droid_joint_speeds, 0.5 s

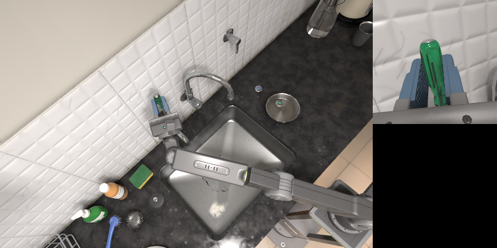R joints -33 62 21 73 -59 -86, 678 245 1259, 84 -43 32, -45 -89 -2, 21. Camera 290 356 1914, 37 -17 -91, -67 -73 -14

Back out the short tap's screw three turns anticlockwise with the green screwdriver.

[-0.01, 0.07, -0.12, 0.04, -0.08, -0.07, 1.00]
